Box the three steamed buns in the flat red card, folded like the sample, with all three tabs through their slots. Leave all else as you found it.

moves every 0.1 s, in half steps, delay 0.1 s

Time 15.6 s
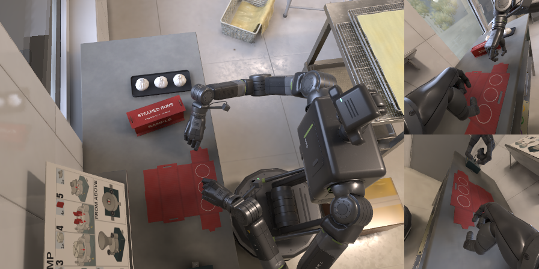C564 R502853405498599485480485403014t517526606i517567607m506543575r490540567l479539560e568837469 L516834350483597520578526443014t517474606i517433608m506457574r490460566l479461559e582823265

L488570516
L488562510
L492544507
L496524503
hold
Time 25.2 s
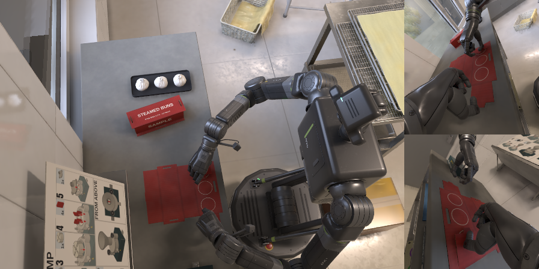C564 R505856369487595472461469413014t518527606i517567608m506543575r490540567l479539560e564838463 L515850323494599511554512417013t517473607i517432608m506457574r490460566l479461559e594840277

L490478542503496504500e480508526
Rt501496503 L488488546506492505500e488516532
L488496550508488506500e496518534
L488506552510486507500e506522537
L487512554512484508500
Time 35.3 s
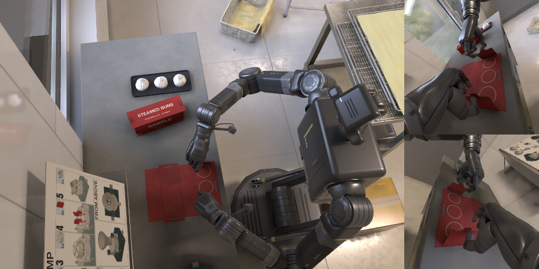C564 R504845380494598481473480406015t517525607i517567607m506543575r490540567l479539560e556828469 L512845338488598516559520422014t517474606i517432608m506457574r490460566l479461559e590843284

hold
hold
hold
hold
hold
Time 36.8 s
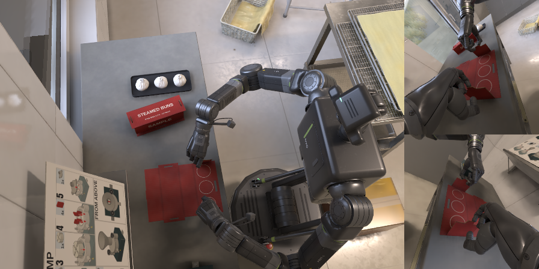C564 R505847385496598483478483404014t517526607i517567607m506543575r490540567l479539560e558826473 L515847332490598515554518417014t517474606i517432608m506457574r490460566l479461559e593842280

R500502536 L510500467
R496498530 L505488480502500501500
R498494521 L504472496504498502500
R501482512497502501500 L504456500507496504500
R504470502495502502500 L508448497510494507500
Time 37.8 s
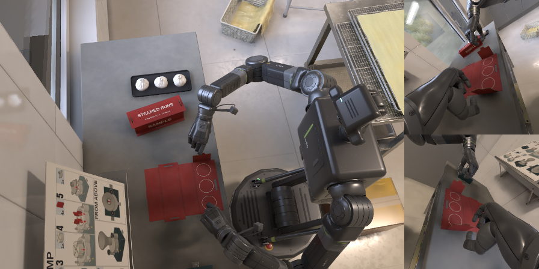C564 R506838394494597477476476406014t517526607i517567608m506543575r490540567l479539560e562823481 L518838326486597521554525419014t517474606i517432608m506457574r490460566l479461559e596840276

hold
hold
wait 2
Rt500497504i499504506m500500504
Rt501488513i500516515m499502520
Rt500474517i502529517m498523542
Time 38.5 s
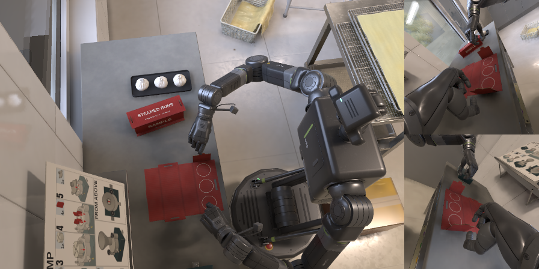C564 R506838394494597477476476406015t517526607i517568609m506543575r490540567l479539560e562823481 L518839326487597521554525419014t517474606i517432608m506457574r490460566l479461559e596840276

Rt501469513i504531510m500555545
Rt498475504i506521501m501554529
Ri505509499m502541509
Rt497493498m501518500
hold
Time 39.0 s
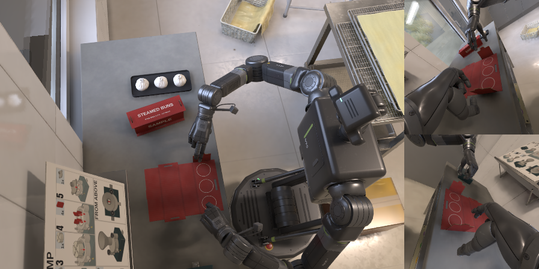C564 R506838394494597477476476406094t517491624i522603625m506598626r490540567l479539560e562823481 L518839326487597521554525419014t517474606i517432608m506457574r490460566l479461559e596840276

hold
hold
R500496504498502499500t500503501i500498501 L503498499502498501500
R495482524494514499500t500509502i500492501m500496500 L505498498509494509500
R490468547488528496500t500510502i500493501m500493500 L508496497517488515500
R489462557485534495500i500492500m500489500 L511496496520484519500
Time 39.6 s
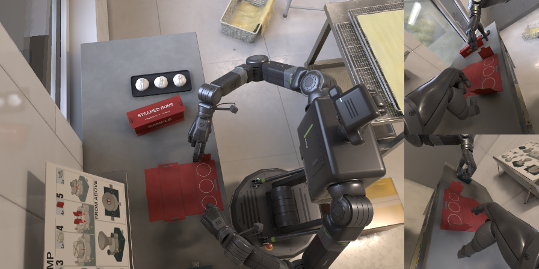C564 R505837396494597475473475407096t515490624i523603625m506605626r490540567l479539560e563823482 L518838325484596523555528421014t517474606i517432608m506457574r490460566l479461559e598841276

R488464559483534494500t500504500i501496499m500490500 L511496496522484520500
R489470557483534494500t500503500i501497498m500496500 L511498496522484520500
R488476555484534492500i500500499m500497500 L509498496522484520500
R488486552484536492500t500499500i500503500m500499500 L509498496522484520500e561528548
R488492552486534493500t500506501i500498501m500495500r500500499l500500499 L509498496522484520500
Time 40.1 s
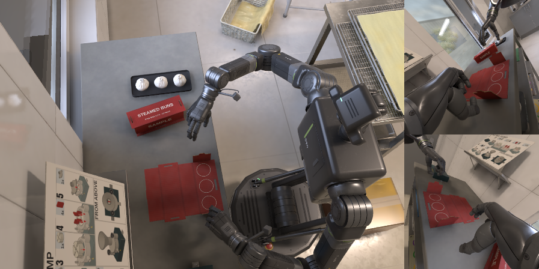C564 R502829410490593464445465424079t515499625i524593626m506594626r490540567l479539560e575818493 L519837325464586536558551436014t517474606i517432608m506457574r490460566l479461559e614848283

R488498552485534495500t500501500i500498500m500499500 L508498497522484520500
R488500552485534495500t500503500i500499500m500498500 L508500497521484517500
R488500550486536493500t501512500i500496500m500494499r500501498l501500498 L504500497514490512500
R489500548486536493500t500498499i500501499m500501499r500500501l501500501e541484520
R488500547483534494500t500501500i500499500m500499500r500500501l500500501e540486518 L499500497
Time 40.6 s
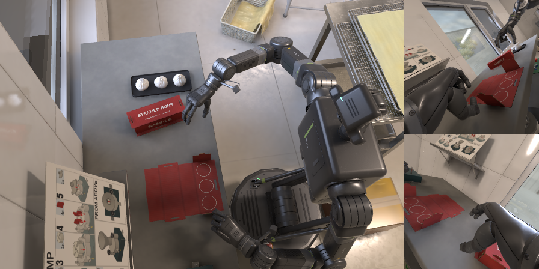C564 R499828423482588456423460451071t515504625i524592626m506589625r490540565l478539559e587815500 L521837325447572544556569454014t517474606i517432608m506457574r490460566l479461559e626853295

R487502549483534494500t500494499i500502499m500504500l500500501e539496511
R488500550486534493500
R489500548486534493500
R488500547486536493500t500499500
R488500547486536493500
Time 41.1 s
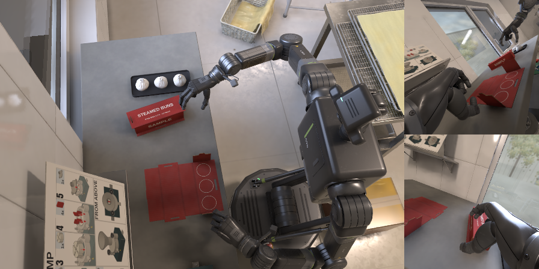C564 R496828436473582450410460483074t515502624i524592625m506591625r490540566l479539559e597814502 L521837325446572545555570455014t517474606i517432608m506457574r490460566l479461559e627853295

R488500547486534493500
R488502547485534495500
R488500547485534495500
R489500548484536492500
R489500548484536492500
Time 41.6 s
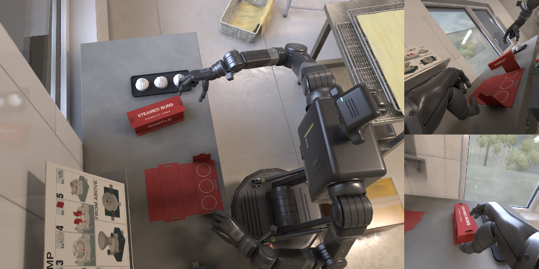C564 R492828449461577449408465517075t515502624i524592625m506591625r490540566l479539559e603823497 L521837325446572545555570455014t517474606i517432608m506457574r490460566l479461559e627853295

R488500547486536493500
R486500547486534493500
R486504551485534495500
R485512557485534495500
R483518565486536493500
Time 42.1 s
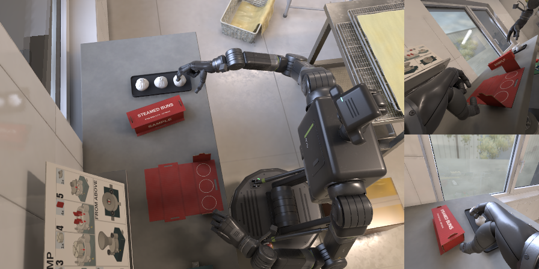C564 R489828463451572452416476549075t515502624i524592625m506591625r490540566l479539559e604832491 L521837325446572545555570455014t517474606i517432608m506457574r490460566l479461559e627853295

R480526572486534493500
R479534579486534493500
R481532569487530494500
R486526551491522496500
R491514527495512497500
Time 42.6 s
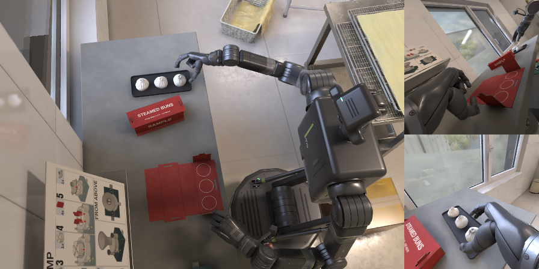C564 R484835482441570459434489574075t515502624i524592625m506591625r490540566l479539559e601837485 L521837325446572545555570455014t517474606i517432608m506457574r490460566l479461559e627853295

R497504510
hold
R499498497
hold
hold
hold
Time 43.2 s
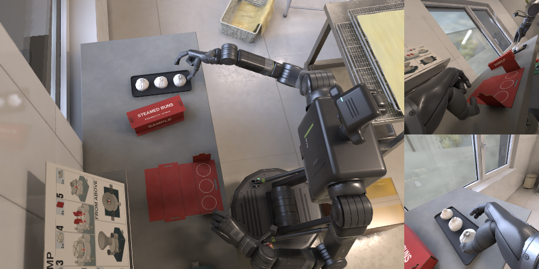C564 R483837485440569460438491578075t515502624i524592625m506591625r490540566l479539559e600838484 L521837325446572545555570455014t517474606i517432608m506457574r490460566l479461559e627853295

R496498496 L496500496
hold
hold
hold
R496512496
R494526495
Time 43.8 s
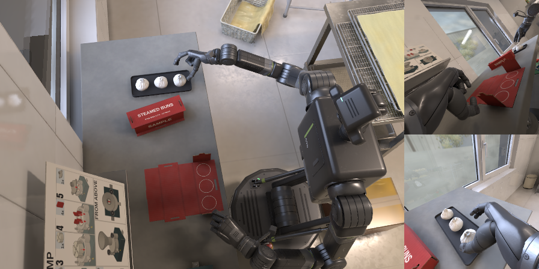C564 R483837485440569460438491578075t515502624i524592625m506591625r490540566l479539559e600838484 L520837324446572545555570455014t517474606i517432608m506457574r490460566l479461559e626853295

R488542492
R486548493i500498500m500499500
R487546494t500501500
R491538496t500502500i500497500m500498500e503508490
R494530495r500500499e502506492
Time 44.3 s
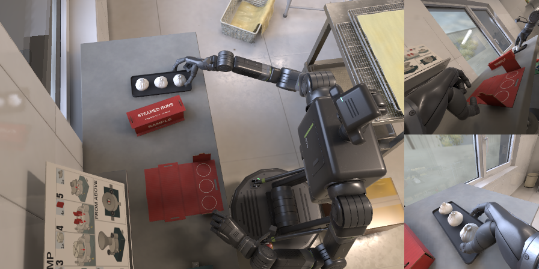C564 R480848484440569460438491578073t515502624i524590625m506591625r490540566l479539559e600841480 L520837324446572545555570455014t517474606i517432608m506457574r490460566l479461559e626853295

R494524495t500502500l500500499e499506493
R496512496i500499500l501500500e498504495
R496504498r500500501e499502497
Rr500500501l500500501
Rt500505500i500493500m500494500
Rt500511500i500488500m500489500
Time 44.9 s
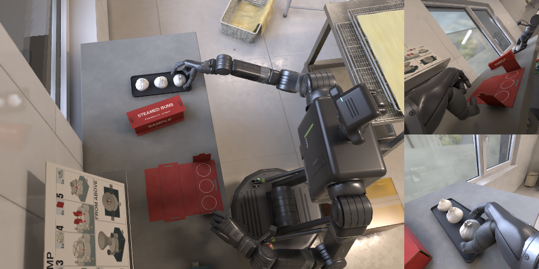C564 R479853483440569460438491578070t515504624i524588625m506589625r490540566l479539559e600842478 L520837324446572545555570455014t517474606i517432608m506457574r491460566l479461559e626853295

Rt500512500i500487500m500488500
Rt500511500i500495500m500490500
Rt500503500i500496500m500495500
Rt500503500m500497500
Rt500499500i500500501m500499500
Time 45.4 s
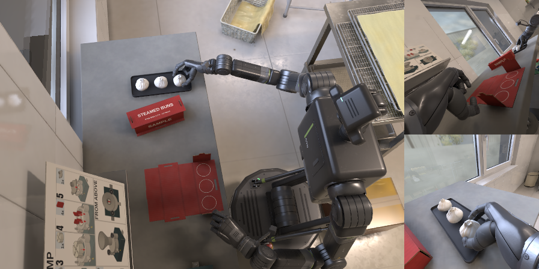C564 R479853483440569460438491578045t515516625i524576625m506576625r490540566l478539560e600842478 L520837324446572545555570455014t517474606i517432608m506457574r490460566l479461559e626853295

Rt500501500r500500499l500500499
Rt500502500i500499500m500498500r500500498
Rl501500498
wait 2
R500474496m500498500
R502446492t500502500
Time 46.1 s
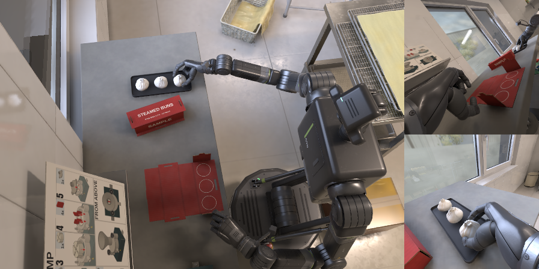C564 R479853483440569460438491578043t515516625i524574625m506575625r490540564l479539558e600842478 L520837324446572545555570455014t517474606i517432608m506457574r491460566l479461559e626853295

R504418482
R506408470i500499500
R510414453500498500500t500503499e480486513
R516430441500496500500
R521456421500490500500i500499500m500498500
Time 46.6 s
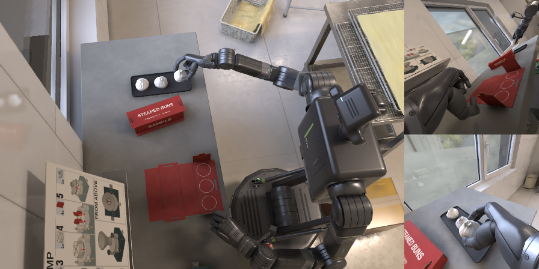C564 R481834478440569460438491578042t516517625i524574625m506574626r490540564l479539558e596839481 L520837324446572545555570455014t517474606i517432608m506457574r490460566l479461559e626853295

R528478404500484500500
R530492394500482500500
R532498391500482500500
R531502388500482500500e500516478
R530502390500482500500e495516478
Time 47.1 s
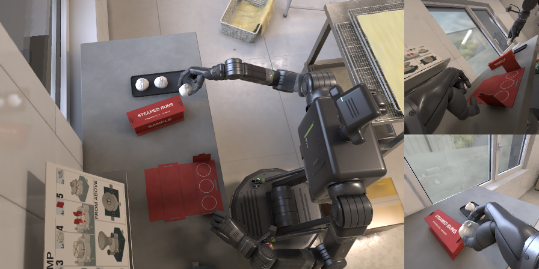C564 R488828454445569453429491570040t515519624i524573625m506574626r490540564l479539558e595842477 L521837324446572545555570455014t517474606i517432608m506457574r490460566l479461559e626853295

R530500390500482500500e492516471
R530500390500482500500t500501500e488518465
R530500390500482500500e486518462
R530502390498482499500l500500501e481520457
R528502391498484499500e478518454
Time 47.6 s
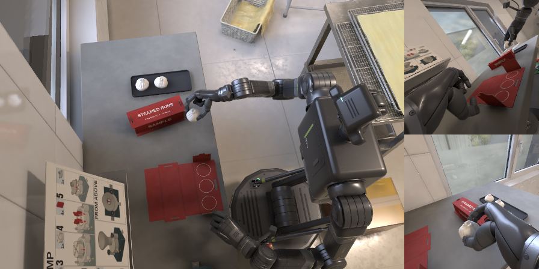C564 R497829425453569446419490558040t515518624i524573625m506574626r490540564l479539558e593847469 L520837324446572545555570455014t517474606i517432608m506457574r490460566l479461559e626853295

R525502392500484500500e478518446
R524502389500484500500r500500501e478518440
R525506387501486498500e480518432
R525506387501488498500e482516428
R522508388500488500500e486514426
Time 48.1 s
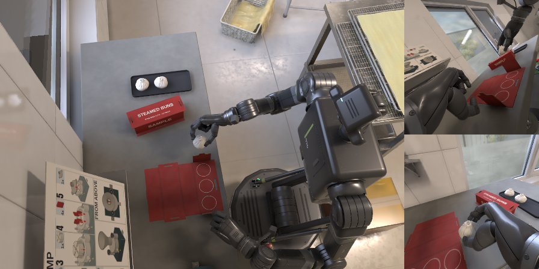C564 R504830396461569440412491546040t515518624i524573625m506574626r490540565l479539559e588852454 L520837324446572545555570455014t517474606i517432608m506457574r491460566l479461559e626853295

R521506390500488500500e476506441
R519508389498490499500e454494466
R519506389498490499500e434480480
R519510391500490500500e427474481
R518514402500490500500e444480470
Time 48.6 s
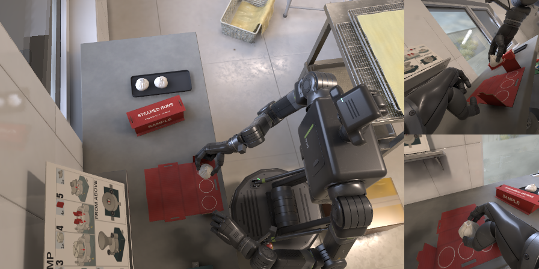C564 R510832366467569436408491538040t515518624i524573625m506573626r490540565l479539559e578852441 L521837324446572545555570455014t517474606i517432608m506457574r490460566l479461559e626853295

R515522411500492500500e472492457
R512526435e497502461
R508522457e507504472
R504514482e506502487
hold
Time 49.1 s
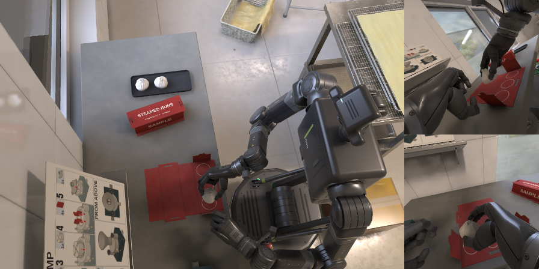C564 R514837346470570435406490533040t515518624i524573625m506573626r490540565l479539559e572850433 L520837324446572545555570455014t517474606i517432608m506457574r490460566l479461559e626853295

R499500502
hold
hold
hold
R498498504
R499498506
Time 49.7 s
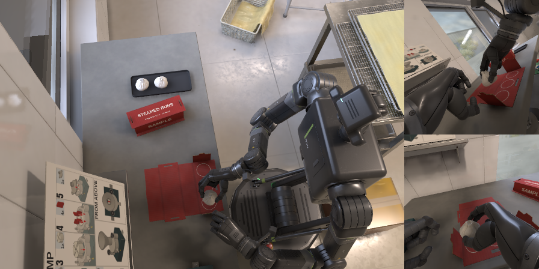C564 R514838345470570435406491533040t515518624i524573625m506573626r490540565l479539559e572850432 L520837324446572545555570455014t517474606i517432608m506457574r491460566l479461559e626853295

R499500506
R500500504
hold
hold
R500512500
R499528497
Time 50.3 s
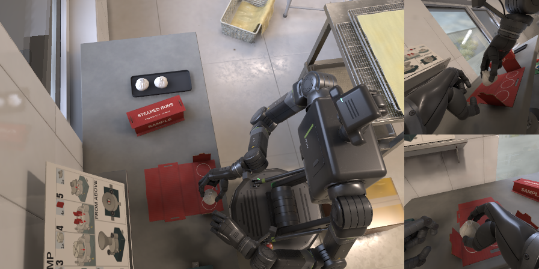C564 R514838346470569435406490533040t515518624i524573625m506573626r490540565l479539559e572850433 L520837324446572545555570455014t517474606i517432608m506457574r490460566l479461559e626853295

R500546496
R499552493
R500548496e514506512
R499538497
R499528502
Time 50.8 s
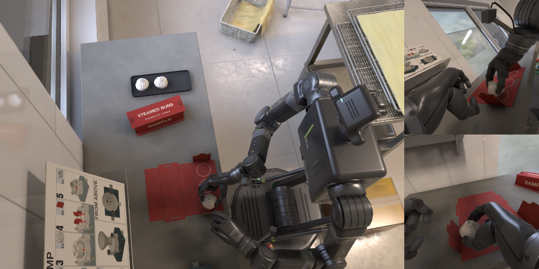C564 R515849344470570435406490533040t515518624i524573625m506573626r490540565l479539559e576852435 L521837324446572545555570455014t517474606i517432608m506457574r490460566l479461559e626853295

R499522502
R499512502t500497500i500503500m500503499
Rt499492501i500510501m500509500
Rt499489500i500513500m500513500r500500501l500500501
Rt500490500i500511500
